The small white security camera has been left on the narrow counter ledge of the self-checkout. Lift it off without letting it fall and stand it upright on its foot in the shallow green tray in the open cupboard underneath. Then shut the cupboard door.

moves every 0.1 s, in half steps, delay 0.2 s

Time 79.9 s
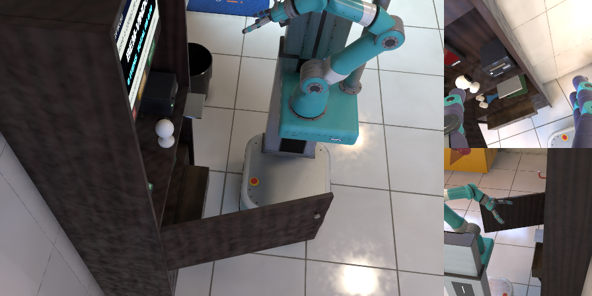C556 R532753543418556511535534588106t500437622i510562623m490562623e637748530

hold
R494504495502496499500
R482510486503488498500t500501500i500499500m500499500
R467518477508480497500t500503501i500498501m500498501
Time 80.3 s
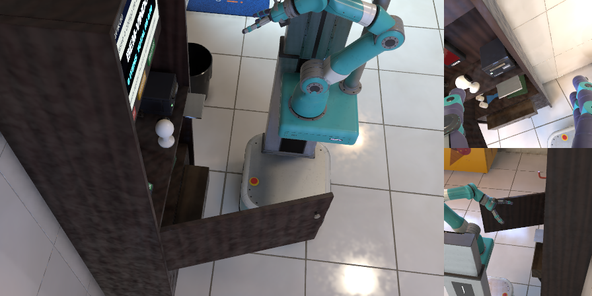C556 R532753543418556511535534588106t500437622i510562623m490562623e637748530

R456524468509474496500t500507503i500495502m500495502
R448530462510470497500t500502501i500499501m500499501
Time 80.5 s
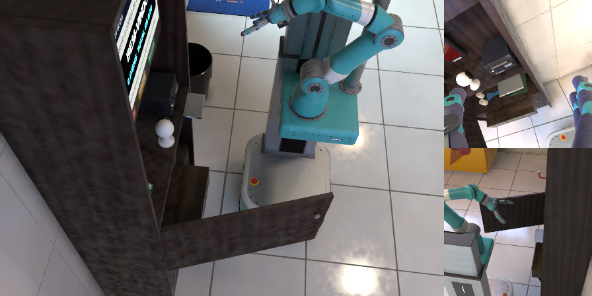C556 R529754541418557507530532590106t500437622i510562623m490562623e636748530

R441536455510466497500t500506502i500495502m500495502
R437538450510462497500t500498499i500501499m500501499
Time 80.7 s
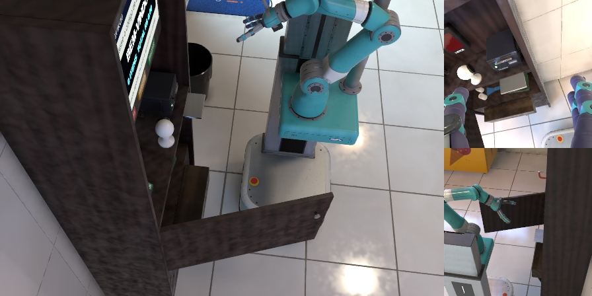C556 R524757538419559502522528594104t500441624i510560624m490560624e634745532

R434540447510462497500t500507502i500494502m500494502
R434542442512462499500t500499498i500501498m500501498
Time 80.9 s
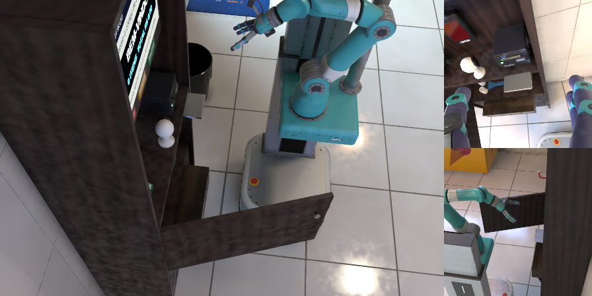C556 R518761533420560494510524597101t500443625i510558625m490558625e629742534

R434544440512462499500t500500498i500500498m500500498
R432546436511462502500i500501498m500501498
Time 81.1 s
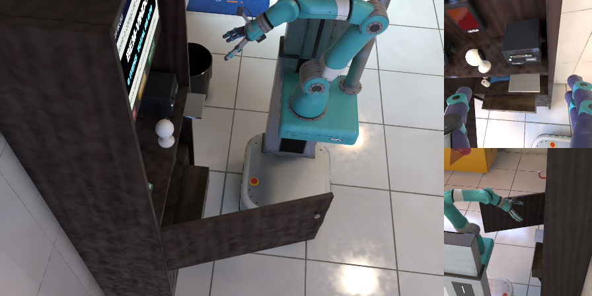C556 R511765527422561486498520598098t500444625i510557625m490557625e623739535

R429548433511462502500t500500499i500500499m500500499
R428550432510464503500t500507501i500495501m500495501
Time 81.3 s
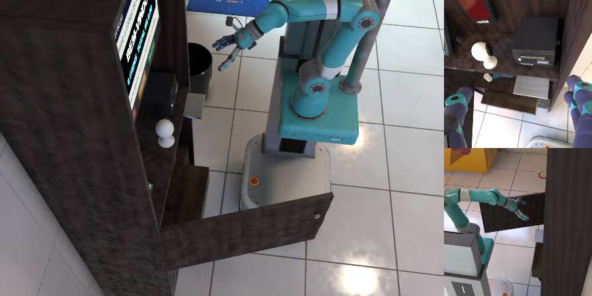C556 R505770521425563478485515598099t500443623i510557624m490557624e615736536

R427550430510466503500t500503500i500497500m500497500
R431548432508468504500t500502499i500496499m500496499
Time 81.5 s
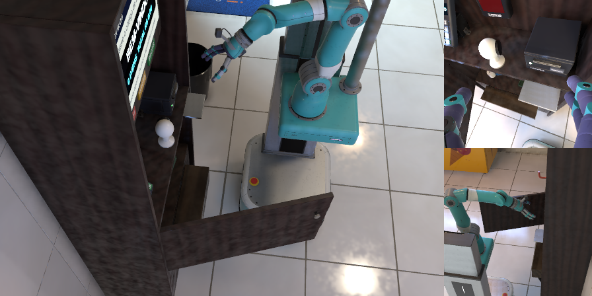C556 R497775514428563471472511595099t500444623i510557624m490557624e605733537

R439544436506470505500t500504501i500497501m500497501
R448538444506474505500t500501499i500498499m500498499
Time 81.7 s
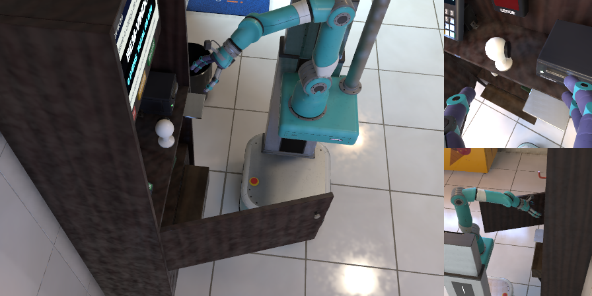C556 R490780506432564466461507592092t500447623i510553624m490553624e595732536

R454534452505478506500t500504501i500496501m500496501
R464526462504482505500t500509501i500492501m500492501
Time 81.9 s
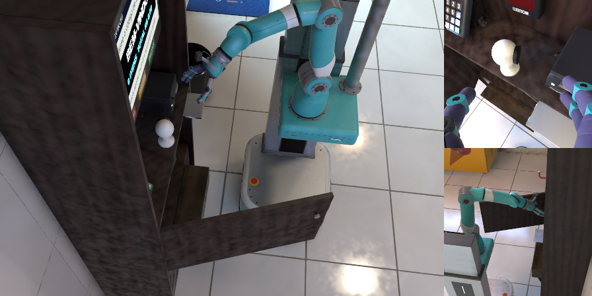C556 R484785500435564460451504587089t500448623i510552624m490552624e586732534

R473520471502486503500t500501500i500499500m500499500
R483512481t500505500i500496500m500496500
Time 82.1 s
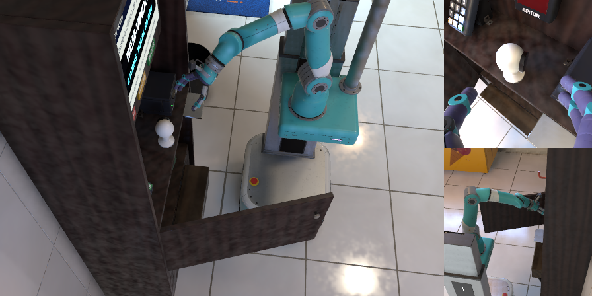C556 R479789495437564457445502584085t500450623i510550624m490550624e578733533

Rt500494499i500504499m500504499
Rt500495499
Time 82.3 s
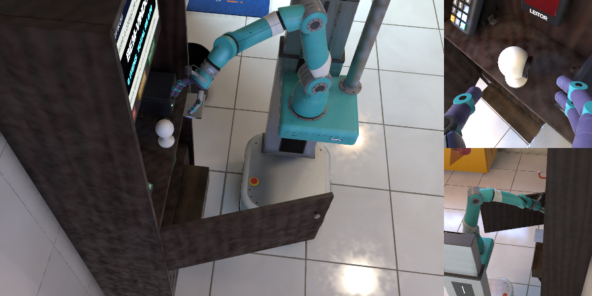C556 R477790492438564455441501581079t500453624i510547624m490547624e574734532

hold
hold
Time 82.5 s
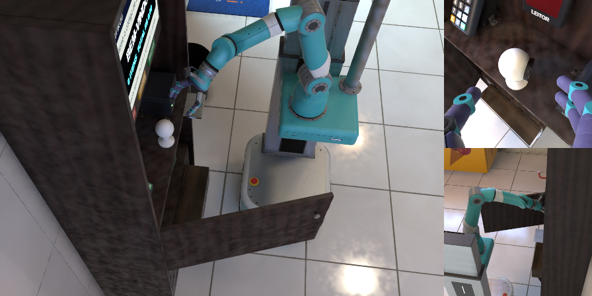C556 R476791492438564455441501581082t500452623i510548624m490548624e572735531

R494508495
R486522488t500500499
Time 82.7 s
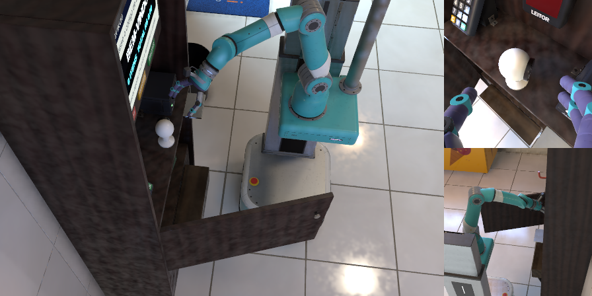C556 R476791492438564455441501581087t500449623i510550624m490550624e573734531

R474534479
R465544474
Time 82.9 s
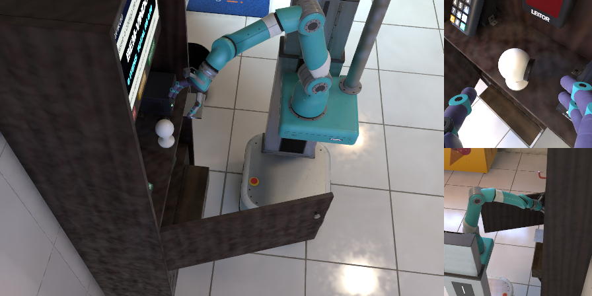C556 R475792491438564455441501581087t500449623i510550624m490550624e572735531

R461546472
R460546470
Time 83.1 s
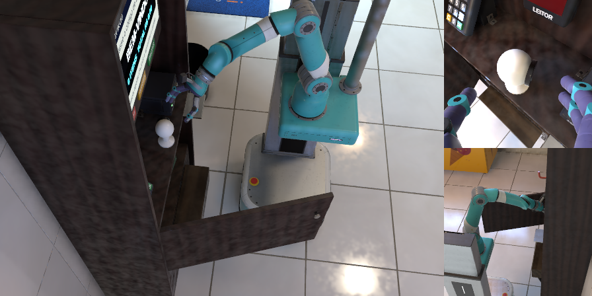C556 R472796489438564455441501581087t500449622i510550623m490550623e568736530

R464540472
R468534474t500501501
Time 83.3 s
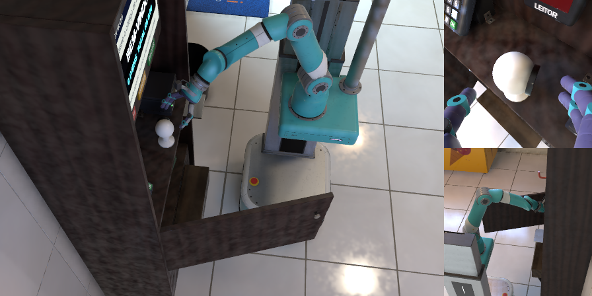C556 R468801486438564455441501581087t500449622i510550623m490550623e563738528

R474526479t500505501i500496500m500496500
R479520486
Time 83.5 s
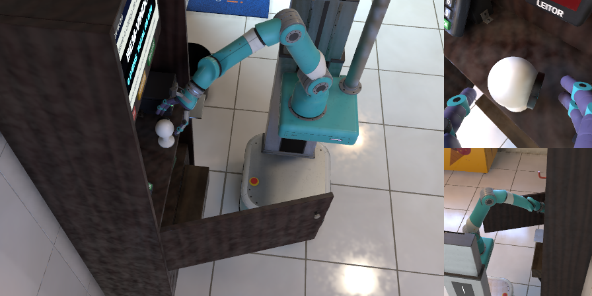C556 R464805483438564455441501581087t500449622i510550623m490550623e558741526

R488512491t500504500i500496500m500496500
R495506496i500496500m500496500
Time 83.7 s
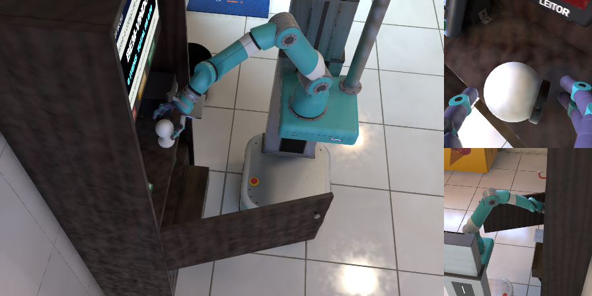C556 R462808481438564455441501581083t500451623i510549623m490549623e554743524

Ri500496500m500496500
Rt500502500i500496500m500496500
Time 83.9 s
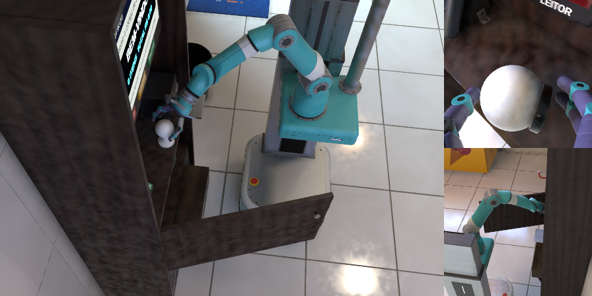C556 R461809480438564455441501581078t500454623i510546623m490546623e553744524

R500498500t500503500i500496500m500496500
Rt500503500i500496500m500496500
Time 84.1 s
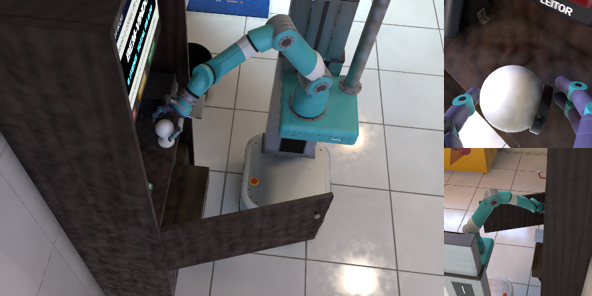C556 R461809480438564455441501581075t500454622i510543623m490543623e552744523

Rt500503500i500496500m500496500
Rt500503500i500496500m500496500
Rt500503500i500495500m500495500
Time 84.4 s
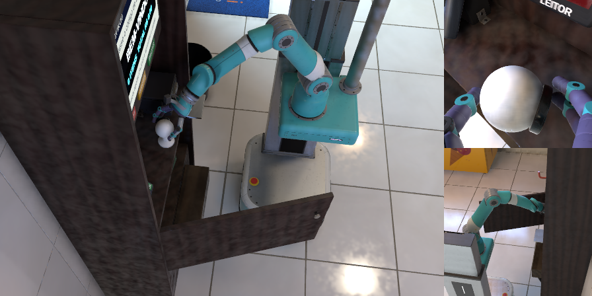C556 R461809480438564455441501581070t500457622i510541623m490541623e552744523

Rt500503500i500495500m500495500
Rt500503500i500495500m500495500
Rt500499500i500495500m500500499
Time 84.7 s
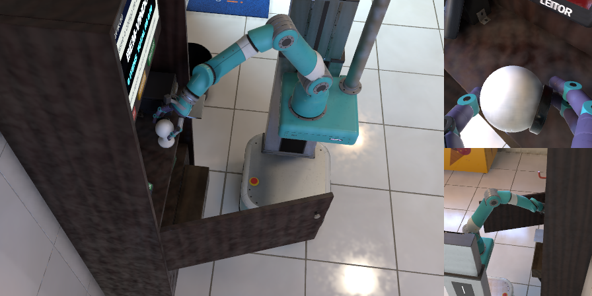C556 R461809480438564455441501581064t500459622i510538623m490538623e553744523

Rt500501500i500499500m500499500
Rt500512499i500493499m500491499
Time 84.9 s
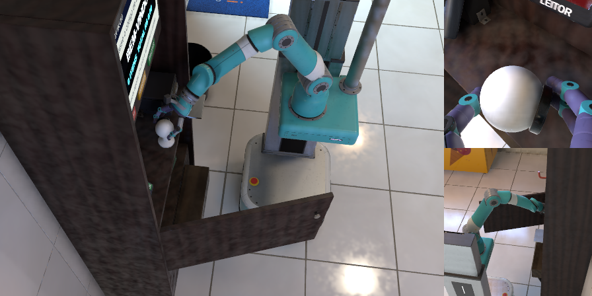C556 R461809480438564455441501581062t500459622i510535623m490536623e553744523

Rt500523497i500486498m500483498
R502494499t500528495i500481497m500479497
R504484499t500526495i500482497
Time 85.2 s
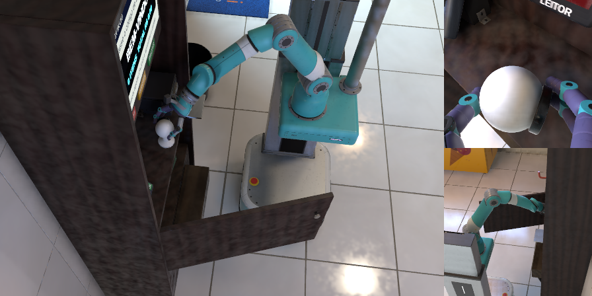C556 R461809480438564455441501581061t500460622i510534623m490536623e553744523

R506476501t500528494i500481496m500475496
R506474501i500485497m500474495
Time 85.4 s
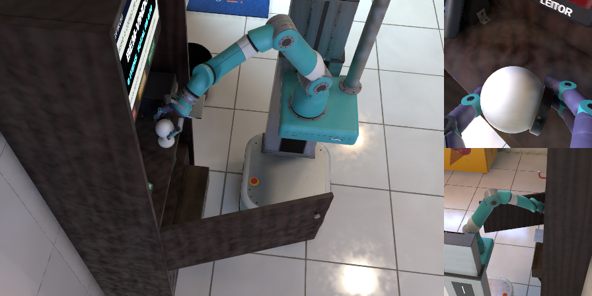C556 R461809480438564455441501581057t500462622i510532623m490535623e553744523

R504480499
hold
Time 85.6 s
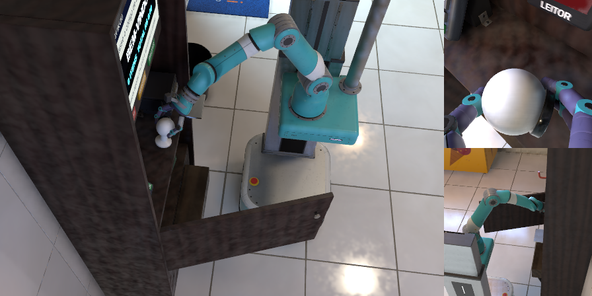C556 R461806480438564455441501581055t500463622i510529623m490536623e554743524

hold
hold
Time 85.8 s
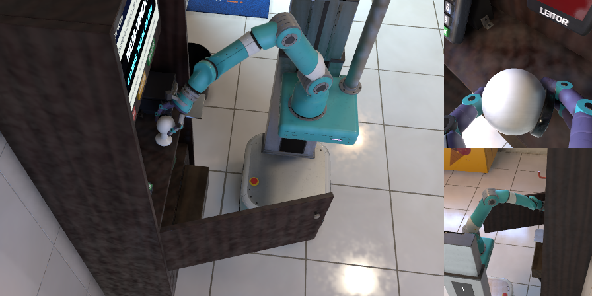C556 R462804480438564455441501581055t500463622i510529623m490536623e555742524

R516492501499502498500
R531488501496508498500
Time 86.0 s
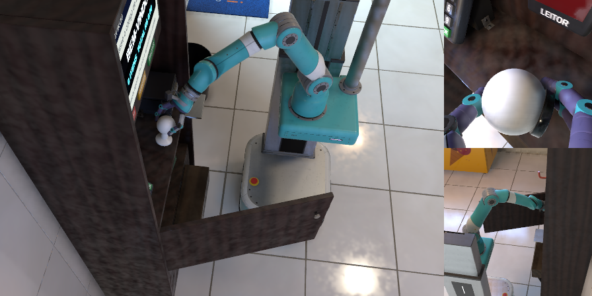C556 R462804480438564455441501581055t500463622i510529623m490536623e555742524

R550486503493512498500
R564490504493516498500
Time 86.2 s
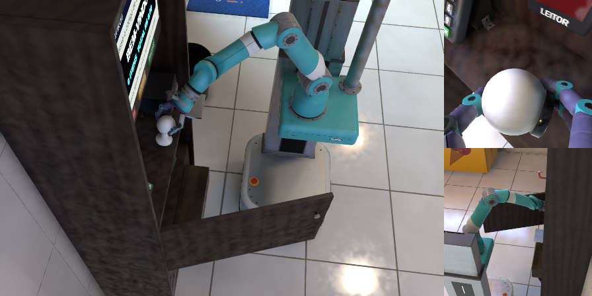C556 R463804480438564455442501581055t500463622i510529623m490536623e556742524

R575500506496520498500
R580512507499524498500
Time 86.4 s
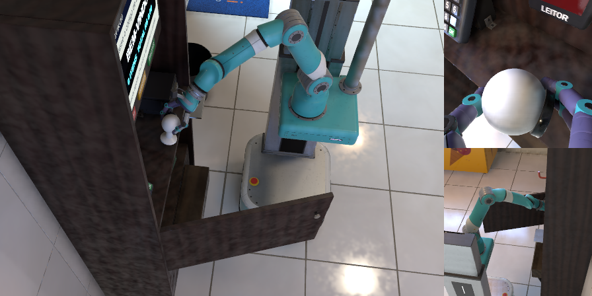C556 R468802480436563456445503584055t500463622i510529623m490536623e561739525

R580532502500526503500
R576554498501528504500
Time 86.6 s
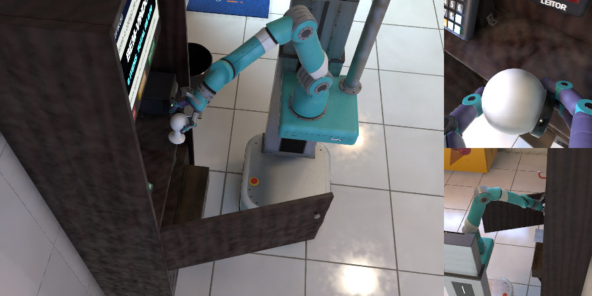C556 R475802481434563459451505587055t500463622i510529623m490536623e567737526

R559582495504528502500
R537602492506528501500
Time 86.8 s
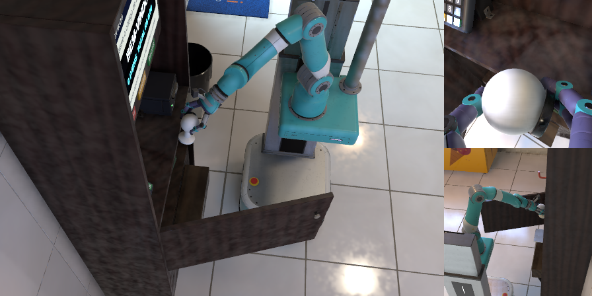C556 R483804481430562465460505591055t500463622i510529623m490536623e573735526

R514612492506532501500
R500612493506534501500
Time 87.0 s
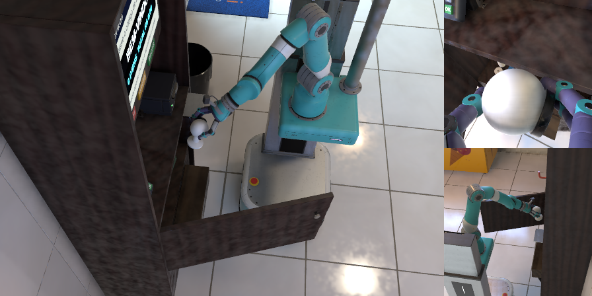C556 R490812481426561473469504595055t500463622i510529623m490536623e574735524

R485610496507534500500
R476610501507534500500
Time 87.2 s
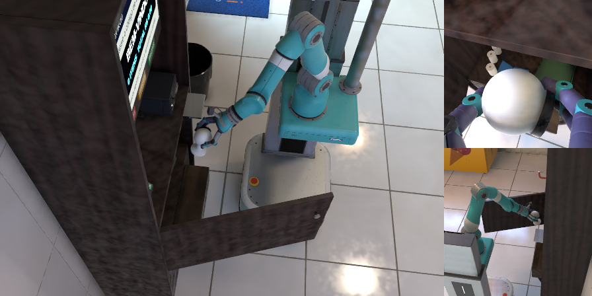C556 R492824480423561483480502598055t500463622i510529623m490536623e568738516

R468608507506534501500
R463604511506534501500
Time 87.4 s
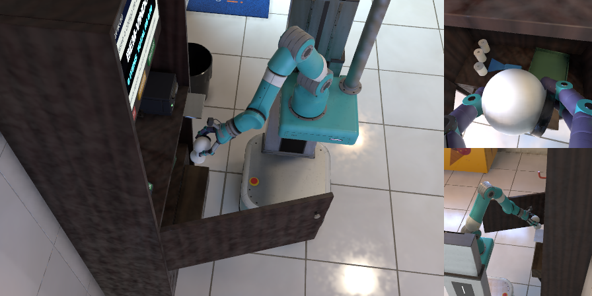C556 R490835480422562494492500600055t500463622i510529623m490536623e561745507

R455600514504534499500
R449598516503532500500
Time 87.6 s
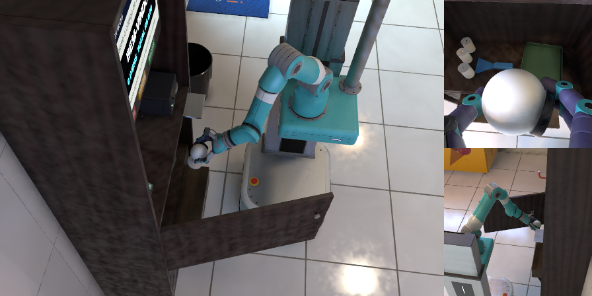C556 R487847481421562505505498600055t500463622i510529623m490536623e554754499

R437590520503530500500
R428580524502530499500
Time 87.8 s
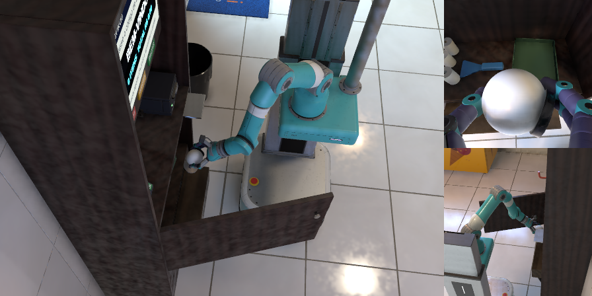C556 R483857482423562516517496598055t500463622i510529623m490536623e547764493

R417570530499528496500
R411562532496524495500
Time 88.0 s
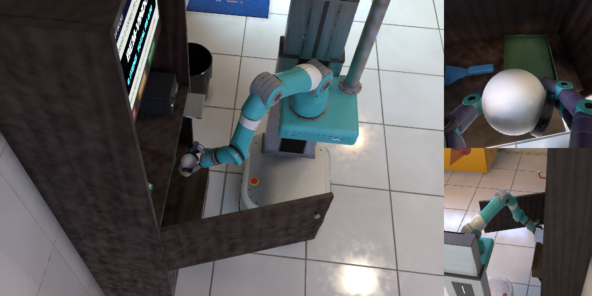C556 R477867485425561525528495596055t500463622i510529623m490536623e541774490

R407554536495520494500
R409550539492518493500
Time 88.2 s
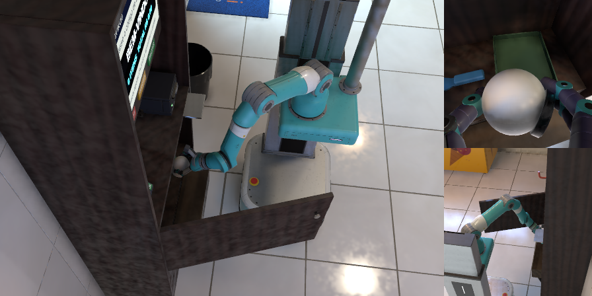C556 R469875488429562534538494592055t500463622i510529623m490536623e536784491

R416546541488514491500
R427542540488510491500
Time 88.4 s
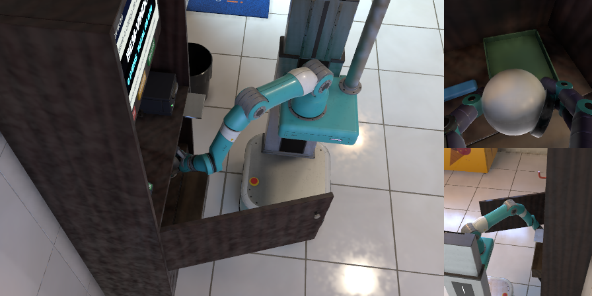C556 R460882492434564539546494589055t500463622i510529623m490536623e531794493

R443536534488504491500
R456532528488502494500
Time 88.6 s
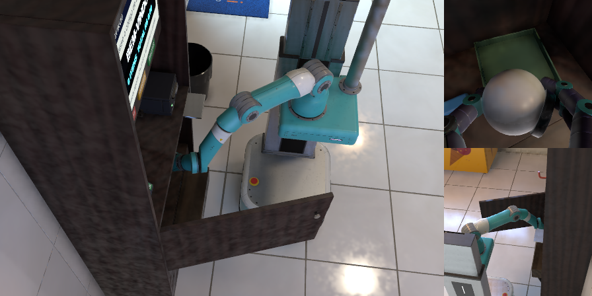C556 R451887496439568540551495586055t500463622i510529623m490536623e527803497

R468526524489500496500
R477520520
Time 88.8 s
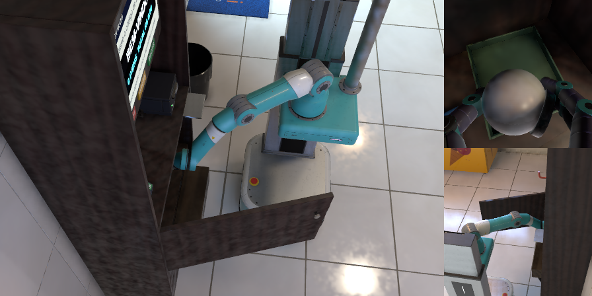C556 R446892500442571540553496585055t500463622i510529623m490536623e525811501

R487510510497498500500
hold
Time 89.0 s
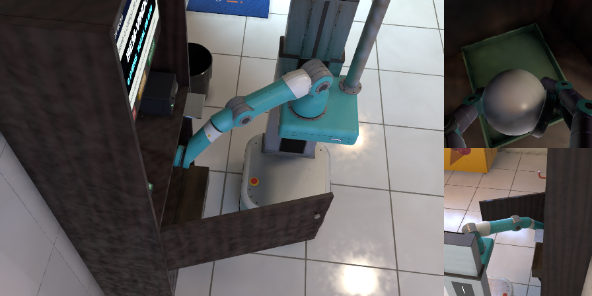C556 R442895502444574537554498584055t500463622i510529623m490536623e524817504

hold
hold
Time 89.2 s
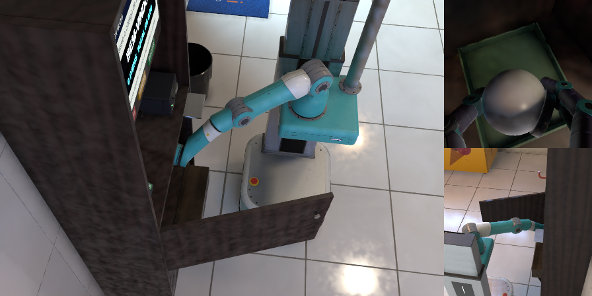C556 R441897504444575536553499585055t500463622i510529623m490536623e524820506

hold
hold
R500504500499500498500
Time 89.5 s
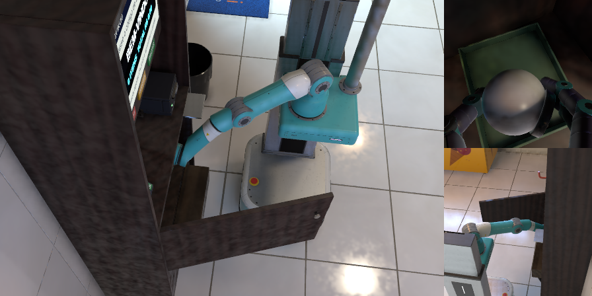C556 R441897504444575536553499585055t500463622i510529623m490536623e524820506

R501508502
R504510502
R504510502499500498500
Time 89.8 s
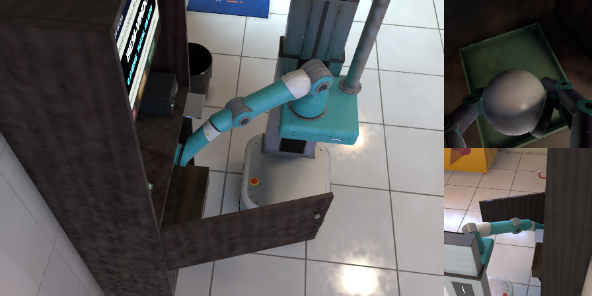C556 R441897504444575536553499585055t500463622i510529623m490536623e524820506

R503510500
R501510502
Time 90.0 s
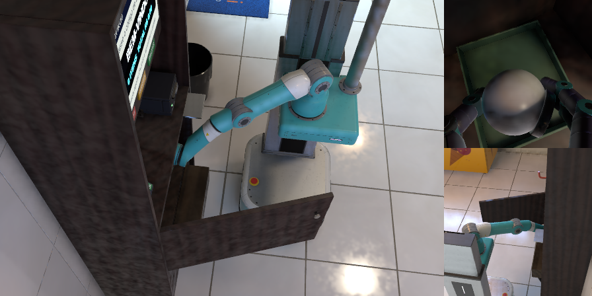C556 R441898504445575535553499585055t500463622i510529623m490536623e524821506

R500508500499500498500
R503510500
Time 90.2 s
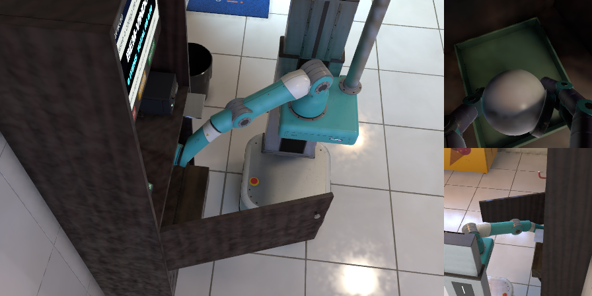C556 R442899504445576535553499585055t500463622i510529623m490536623e524822507

R503510500497500500500
R503508500
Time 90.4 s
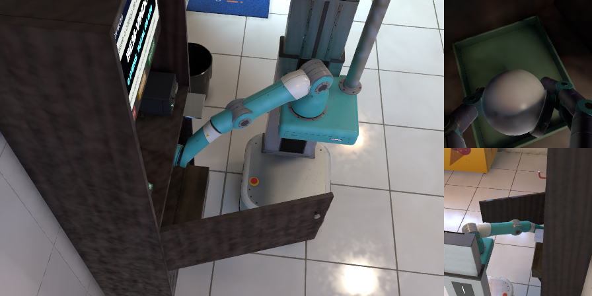C556 R442900504445576535553499585055t500463622i510529623m490536623e525823507

R500508500
R500508500499500498500
